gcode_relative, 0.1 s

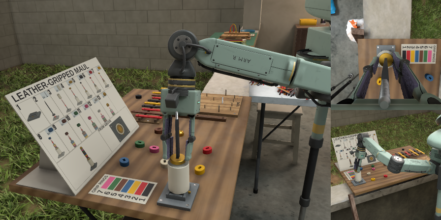R 711 358 127, 9 26 -96, 94 -33 -1, 36. Base. Camera 735 983 492, 0 -92 -38, -100 1 -4

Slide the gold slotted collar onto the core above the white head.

G91 G1 X0.0 Y0.0 Z-0.5 A0.0 B0.0 C0.0 S50.6
